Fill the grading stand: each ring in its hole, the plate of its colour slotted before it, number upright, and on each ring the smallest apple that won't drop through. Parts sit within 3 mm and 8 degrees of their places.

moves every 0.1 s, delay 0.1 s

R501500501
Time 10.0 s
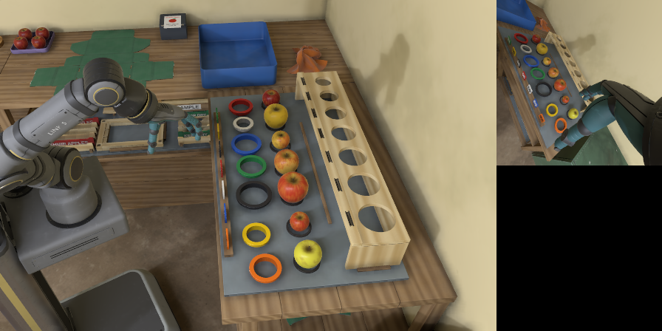C545 R463652422500600500587500550081t513490603i518589604m503590605e380652403

B502502498
B508508492
B516516483
B525524475
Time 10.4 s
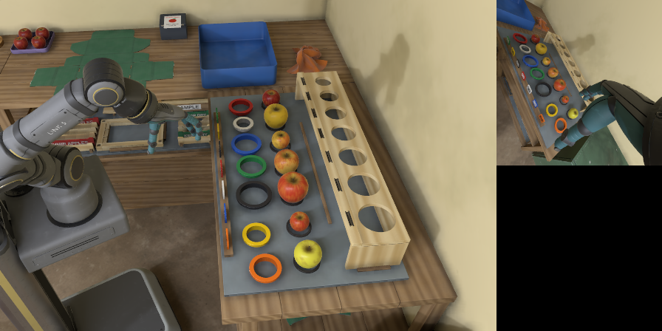C545 R463652423500600500587500549081t513490603i518589604m503590605e380652405

B533532467
B540538461
B545542455
B549545451
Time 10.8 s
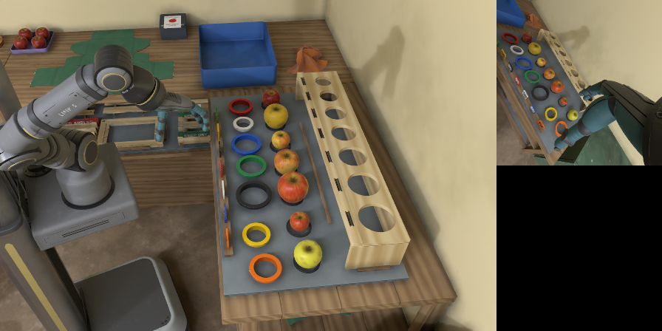C545 R466652433500600500592500540081t513490603i518589604m503590605e381652420

R501500500 B552548448
B553549447
B552549448
B550547450
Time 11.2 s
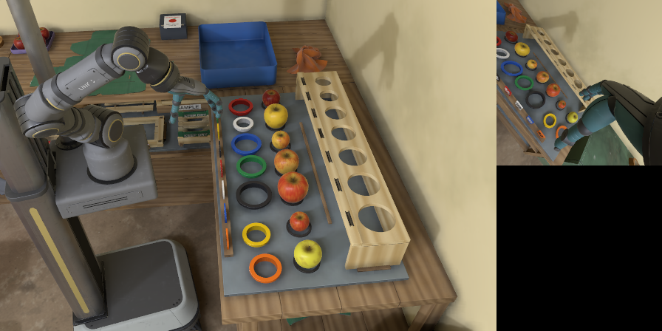C545 R473652445500600500596500527081t513490603i518589604m503590605e387652445

B547543453
B542538458
B535533465
B527527472
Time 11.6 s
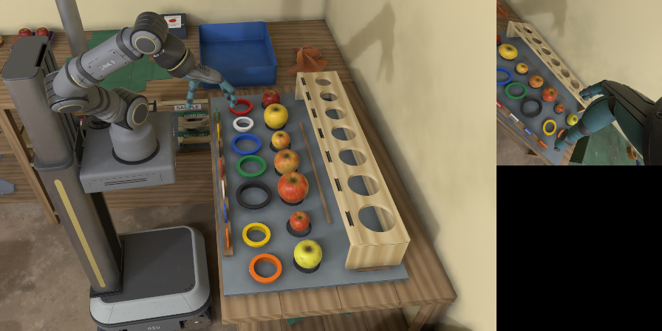C545 R480652456500600500599500514081t513490603i518589604m503590605e395652467

B519519480
B510510489
hold
hold
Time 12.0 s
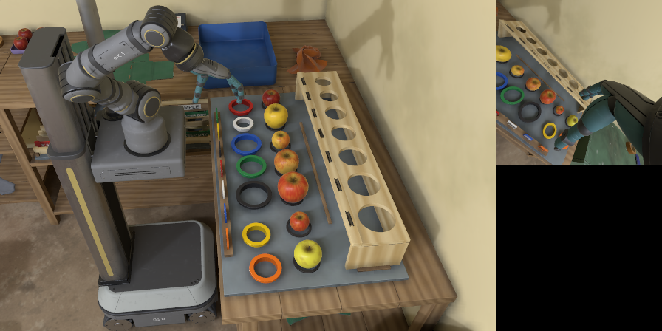C545 R484652460500600500600500509081t513490603i518589604m503590605e400652477

hold
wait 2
Rt500499500i500502500
Rt500494498i500507497m500504498
Rt498487493i500514492m500511494
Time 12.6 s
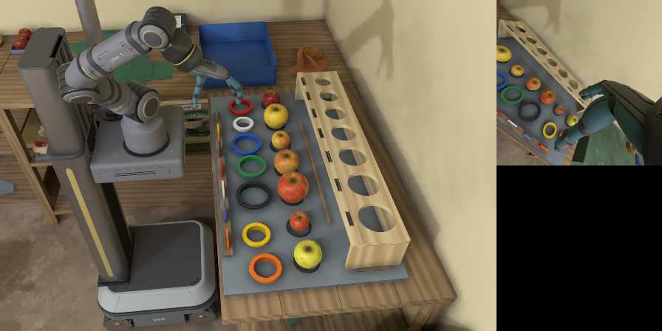C545 R483652459500600500600500509081t513490603i518589604m503590605e399652477

Rt499483489i500521486m500517489
Rt500484488i500515489m500517488
Rt501490491i500512490m500512491
Ri500507493m500506495
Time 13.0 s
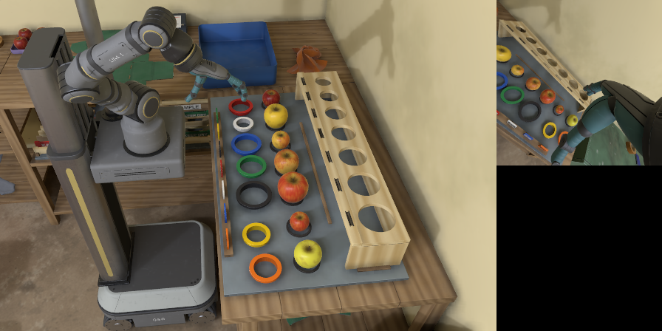C545 R483652459500600500600500509081t512474594i518605596m503605596e399652477

Ri500505494
Ri500504495
Ri500503496
Ri500503496
Ri501502497
Ri501502497
Ri501502497
Ri500502497
R502504506500501500500t500504504i500487508m500495504
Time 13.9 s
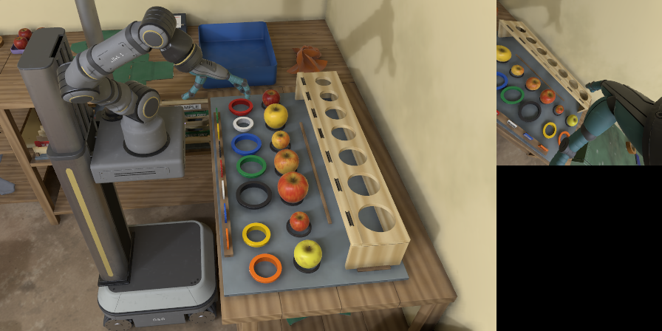C545 R483652459500600500600500509081t513469589i518610592m503611591e399652477

R504514517500502500500t500510508i500479512m500489508
R507524530500505500500t500511509m500488509
R509534541500508500500t500509506m500488508e477507507
R511540549500511500500t500506504m500488508e479512501
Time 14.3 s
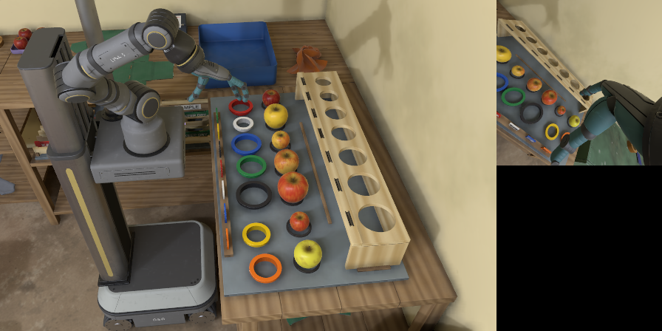C545 R484656464500600500600500507081t512478597i518589604m503600599e397653478

R512544553500515500500t500505502m500495503e484516494
R513544554500517500500t500505503m500495503e491515490
R513543554500519499500t500507503m500497501e496509493
R512542552500519499500t500503501i500496501m500495501e501502497
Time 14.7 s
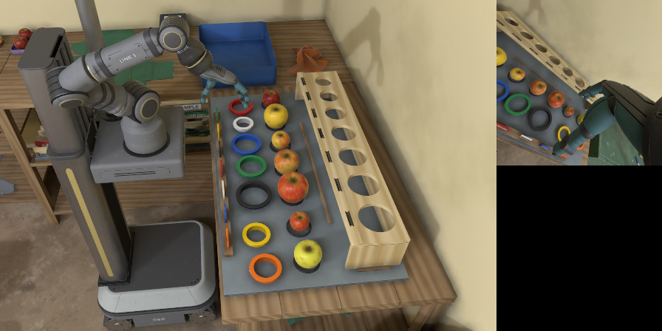C545 R487668478500600500600500494081t513484600i518587605m503593604e391656477

R512541550500519499500t501500500i500502500m500498501e503493505
R511541549501518500500t500504502i500501500m500499500e508487508
R511540548501517500500t500515504i500495501m500496501e511480514
R511541549501515500500t500503502i500504499m500501500e513474522
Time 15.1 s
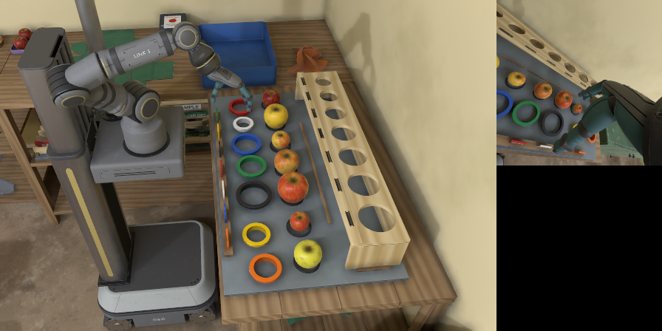C545 R491682495500600499596499472081t513488602i518586605m503589605e392656478

R512543550500512499500t500499500m500501500e517470527
R512546552500509499500e523468530
R512548555e529469531
R512550556e534470533
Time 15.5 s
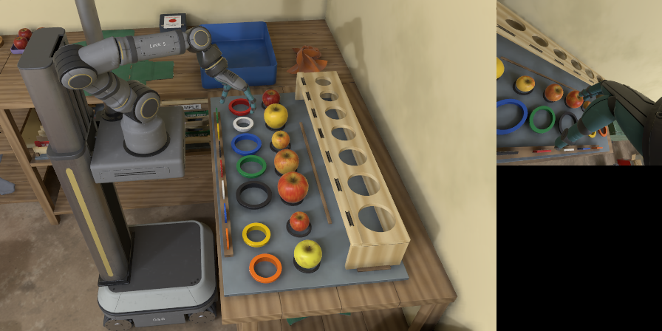C545 R494695511501600499591499460081t513490603i518588605m503589605e397647485

R511551557501498500500e538472537
R511552557501495500500e540474541
R510553557501492500500
R508553555501490500500
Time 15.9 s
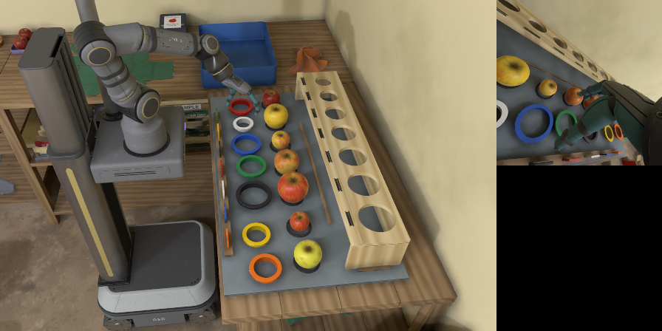C545 R497711528501600499592499461081t513490603i518588605m503589605e408638496

R506552552501489500500
R503549547501490500500
R500546542501491500500
R498543537
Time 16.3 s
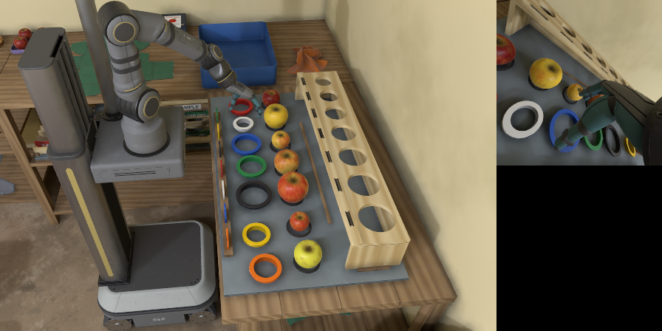C545 R499726544501600499596499471081t513490603i518588605m503589605e420633512

R496542532501496500500
R496540526
R497537518
R498530511
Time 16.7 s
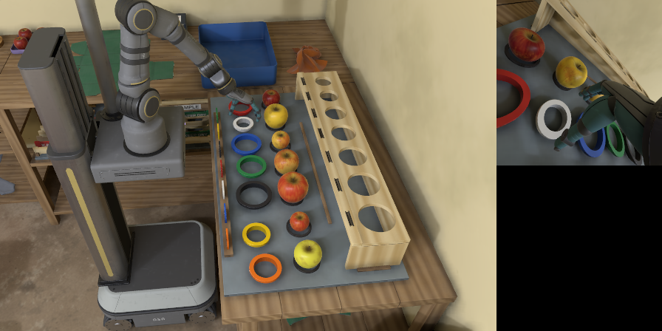C545 R498739554501600499597499475081t513490603i518588605m503589605e428633527

R499520505
hold
hold
hold
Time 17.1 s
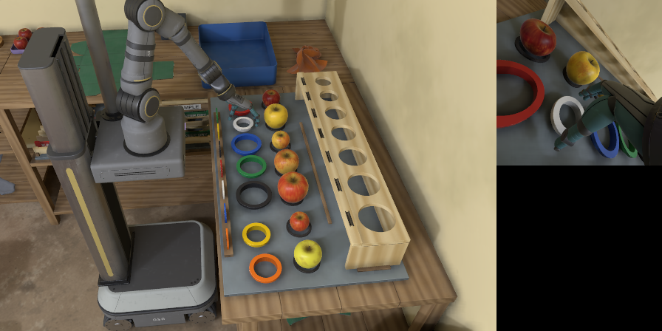C545 R497746556501600500597499475081t513490603i518588605m503589605e432635535

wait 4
R501499499
hold
hold
R501500499
hold
hold
hold
R500505499t500504501i500495501m500495500
R499510499500499499500i500495501
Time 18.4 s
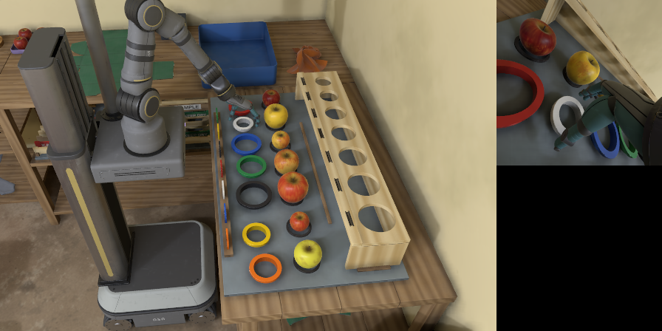C545 R498746556501600500597499475081t513490603i518588605m503589605e433635535

R499511499i500496500m500495500
Rt500506500i500500499m500495500
Rt500506500i500502498m500495500
Ri500503498m500495500
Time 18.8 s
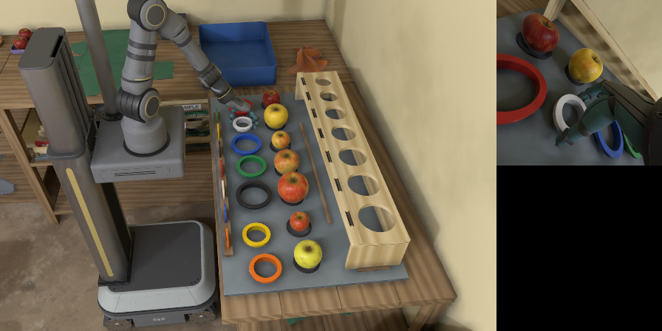C545 R497749556502600500597498476075t513494604i517580607m503584605e434636537

Rt500499500i500507498m500495500
Rm500495500
Rm500495500
Rm500495500
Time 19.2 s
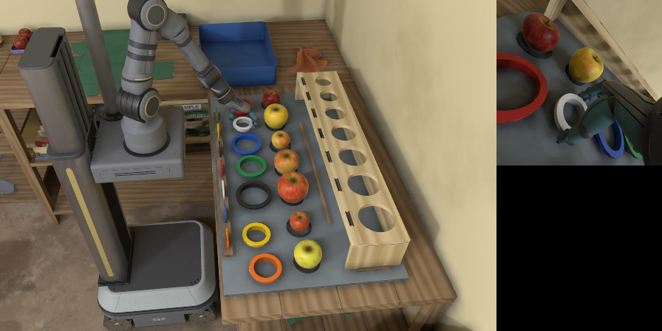C545 R497749556502600500597498476072t513496604i517583606m504578605e434636537

Rt500503500m500499500
Rt500508501i501500500
Rt500512502i500497501m500499500
Rt500513502i500495501m500496500
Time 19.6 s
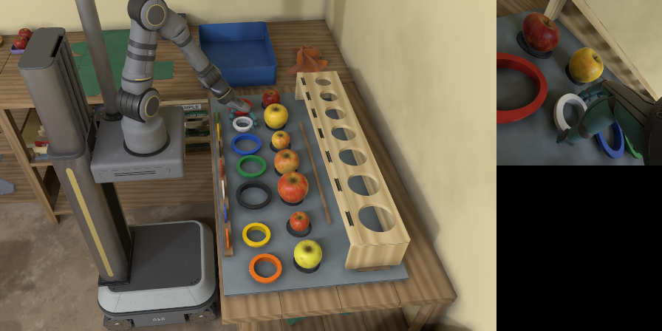C545 R497749556502600500597498476071t513497604i518584606m503577605e434636537

Rt500509501m500494500
Rt499508501m500492500
R501498500m500491499
R502489500
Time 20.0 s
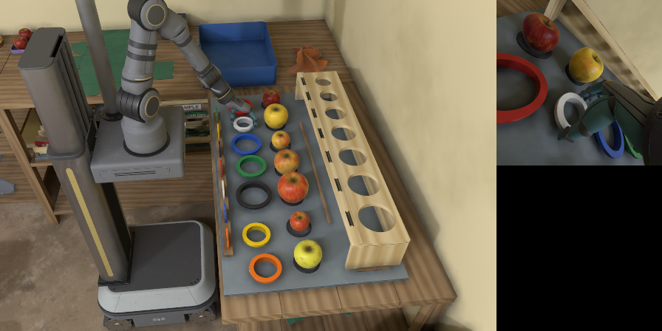C545 R497749556502600500597498476067t513500605i518581607m503578605e434636537

R503478500500499500500m501492499
R507468502
R511463503500500500500
R519460507500502500500
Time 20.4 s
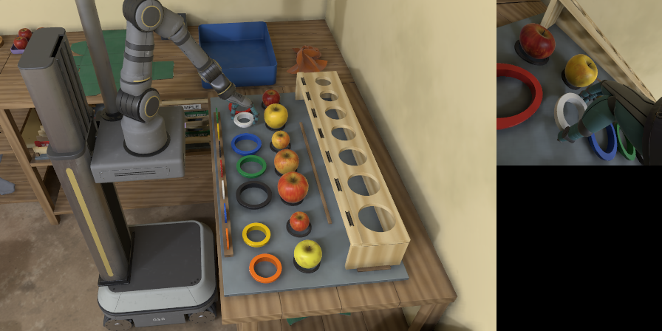C545 R498742556502600500597498476067t513499605i518580607m504577605e432635533

R528458511500504501500
R539458516500506501500
R548459520500507501500
R556463523
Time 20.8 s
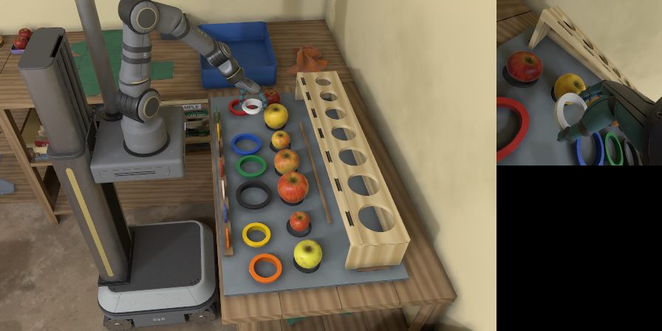C545 R507730560502600499596498472067t513499605i518580607m504577605e430634529

R560468525
R561473525500497500500
R560478524500492499500
R556483523500486499500
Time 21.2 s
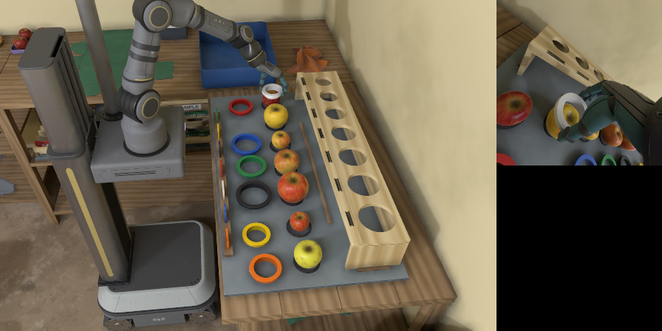C545 R525720567501600499595499470067t513499605i518580607m504577605e437637537

R552486520501483499500
R548489519501481500500
R545491517501480499500
R543493516500480499500
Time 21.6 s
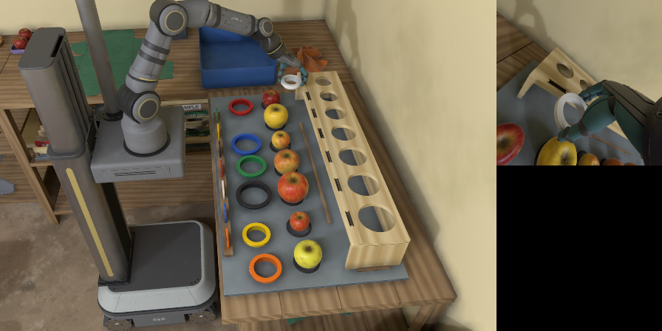C545 R540716574501600499599499486067t513499605i518580607m504577605e447642541

R542495516500479499500
R542496516500479500500
R543497517501480500500
R542498516501482500500
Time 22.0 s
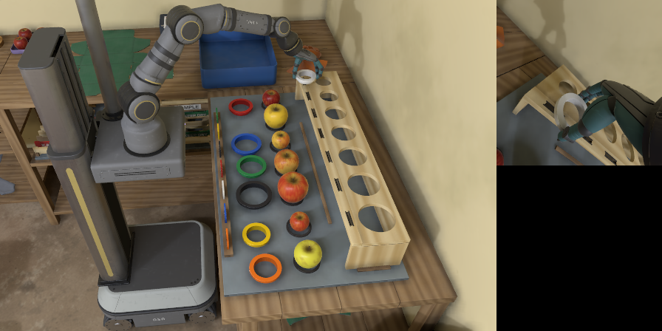C545 R553714580501600499600499508067t513499605i518580607m504577605e457648541

R539501515501485499500
R535504513501489499500
R530507511501492499500
R522512508501495500500
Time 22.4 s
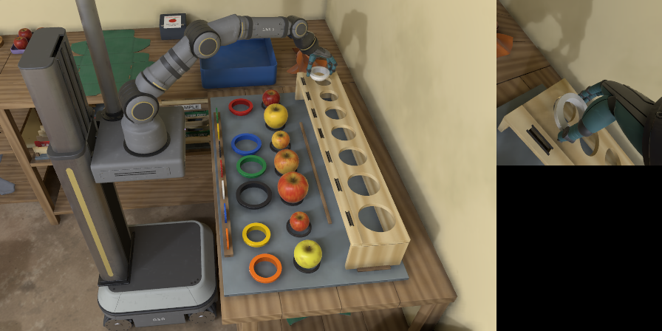C545 R565715585501600500597499524067t513499605i518580607m504577605e469659541

R513514504
R506512501
hold
hold
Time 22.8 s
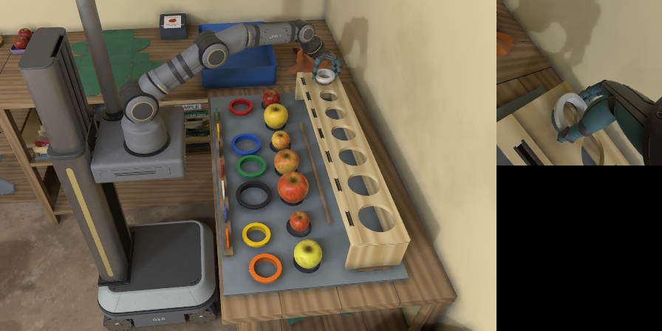C545 R569719586501600500596499527067t513499605i518580607m504577605e474668542

hold
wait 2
R499499500499500499500
R499500499
R498502499498500499500
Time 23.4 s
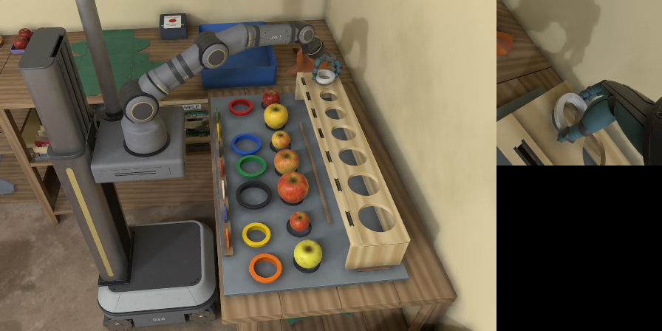C545 R569719586501600500596499527067t513499605i518580607m504577605e474668542

R499504499
R499506499
R500507499
R500506499
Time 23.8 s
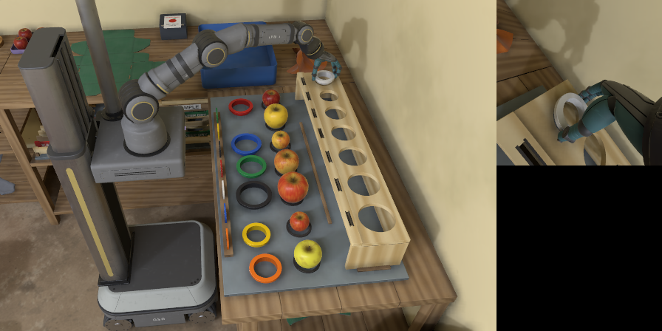C545 R569720586502600499596499527067t513499605i518580607m504577605e473668542

hold
hold
hold
Rt499509500m500494500
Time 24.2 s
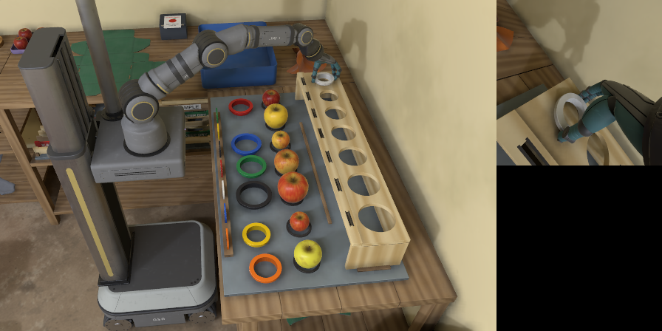C545 R569722586502600498596499527067t513499605i518580607m504577605e474668543

hold
hold
R500500499t500504501m500496500
Rt500500501i500499500m500499500
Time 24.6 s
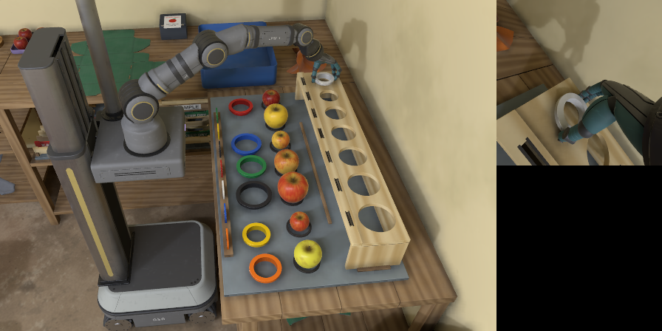C545 R569722586502600498596499527067t512499605i518580607m503577605e474668543

R500501499t500499501i500501500m500501500
Rt500499500i500502500m500502500
R500499499t500499500i500503500m500502500
R500496498t500498500i500503500m500503500
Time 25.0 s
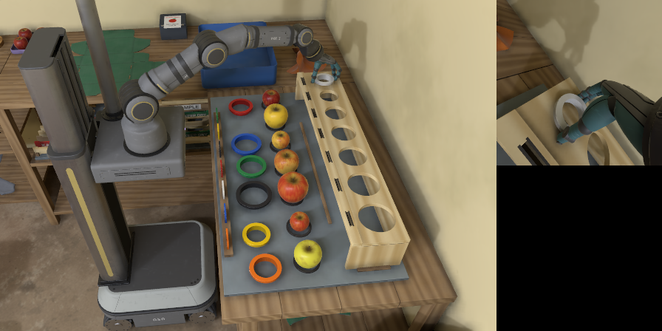C545 R569722586502600499596499527071t512497605i518582607m503579605e474668543

R497488492500501500500t500490497i500510496m500512499
R494480484i500511496m500513499
R488479471500502500500i500508496m500510498
R483482459500503500500i500502499
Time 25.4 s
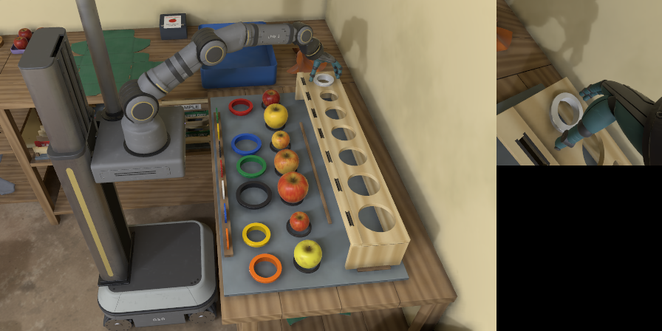C545 R568719584502600498597498526081t512489603i518591603m503590605e473666542

R478486447500504500500
R474487438500505500500i500501500m500501500
R472487432500506501500
R470487429500506501500
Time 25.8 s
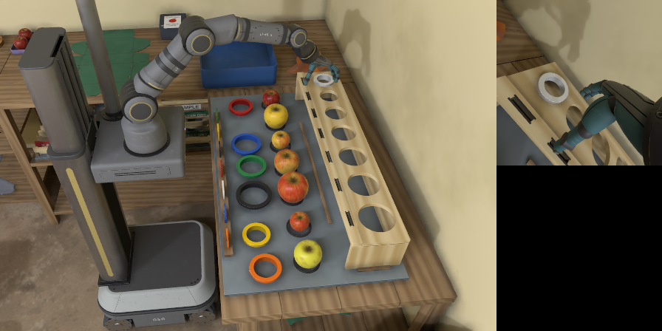C545 R562715568502600499597498522081t512487602i518592603m503593604e466653534

R469487428500507501500
R469487427500507501500
R469487427500507500500
R469489426500507500500
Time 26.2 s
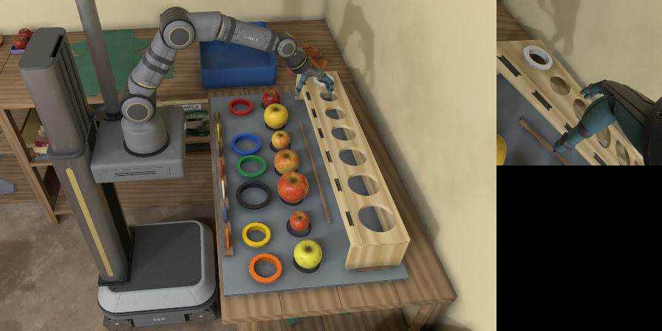C545 R553711546502600499599498515081t512487602i518593602m503593604e455642525

R469491426500508500500
R469494426500508501500
R470497426500508501500
R470501426500508501500
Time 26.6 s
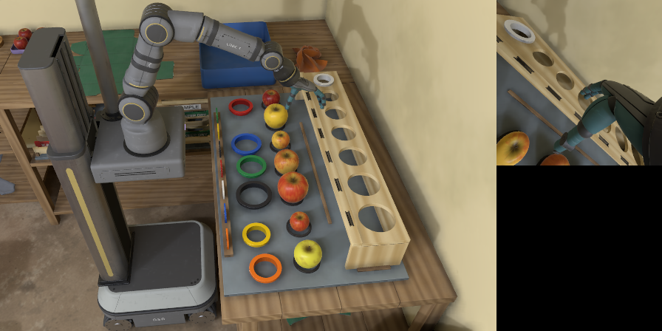C545 R543708524502600499600498507081t512487602i518593602m503593604e443637518

R470505426500508501500
R470509426500508500500
R470513427500508500500
R470517427500508500500
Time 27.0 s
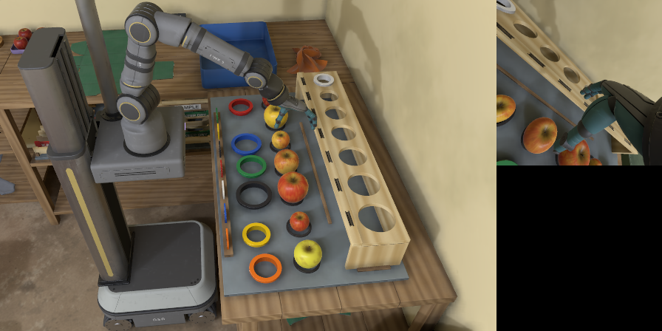C545 R534709502502600499600498499081t512487602i518593602m503593604e437635515

R470520428500508500500
R470524429500508501500
R471527430500508501500
R471529431500507500500
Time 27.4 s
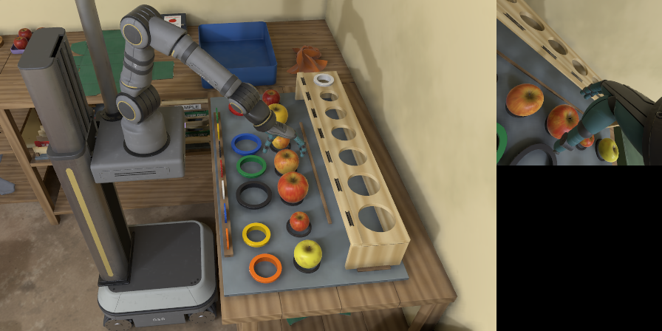C545 R525716480502600499600498490081t512487602i518593602m503593604e435635511

R472531432500507500500
R472532432500507500500
R472534433500506500500
R473536434500506500500
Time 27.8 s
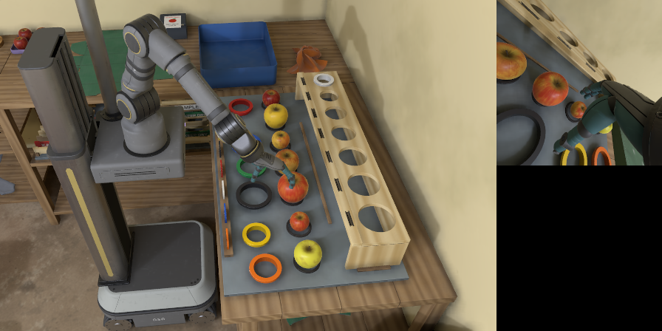C545 R517725459502600500599498483081t512487602i518593602m503593604e438637504

R474540438500506500500
R477543444499505500500
R483543459499504500500
R489538474499503500500
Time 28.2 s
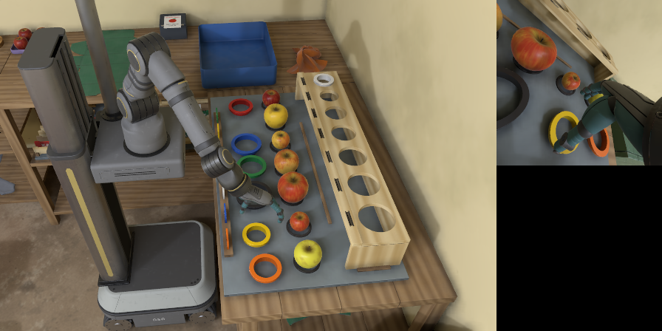C545 R509737440502600500597498477081t512487602i518593602m503593604e441642492

R495527488
hold
hold
R500501500
